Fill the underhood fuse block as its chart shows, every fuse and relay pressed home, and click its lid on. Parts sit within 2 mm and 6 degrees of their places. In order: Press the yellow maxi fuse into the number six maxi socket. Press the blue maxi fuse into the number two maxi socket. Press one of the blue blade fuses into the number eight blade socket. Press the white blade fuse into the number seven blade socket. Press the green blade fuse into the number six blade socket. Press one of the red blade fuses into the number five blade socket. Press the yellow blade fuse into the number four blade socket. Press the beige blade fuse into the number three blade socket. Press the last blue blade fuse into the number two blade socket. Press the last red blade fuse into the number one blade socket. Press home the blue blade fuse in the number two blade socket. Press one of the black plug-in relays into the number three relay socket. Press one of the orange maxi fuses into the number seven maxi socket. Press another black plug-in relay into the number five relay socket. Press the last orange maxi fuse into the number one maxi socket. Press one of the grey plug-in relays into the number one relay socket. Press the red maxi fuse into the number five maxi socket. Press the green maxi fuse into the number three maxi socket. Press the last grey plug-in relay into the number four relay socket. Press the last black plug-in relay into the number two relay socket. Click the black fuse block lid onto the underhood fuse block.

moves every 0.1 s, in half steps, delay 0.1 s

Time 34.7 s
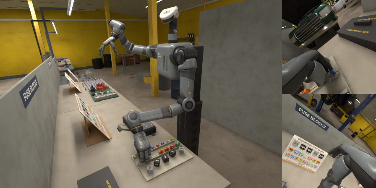C520 R435519539501600501404501471096t517487622i529606623m506607625r482607621e471512623 L493644401502600496453505588007t517467623i524444625m506443625r487459566e564594459

L500498502t506457476i498522488m500522487r500500497
L500484502t508454471i498526486m500524485
L500470502500502500500r500500497
L500454502500508500500t508456472r500500497
L501440506500518500500e522498485
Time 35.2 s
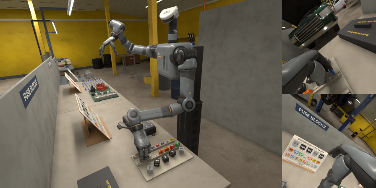C520 R435519539501600501404501471096t517487622i529606623m506607625r482607621e471512623 L493640402502600496454505589001t516463623i524444625m506444624r487459563e564594459

L503426524500532500500r500500497
L503422546500546498500
L503442576500552498500
L503468598500554500500r500499498e568494510
L502488608500554500500e570490510
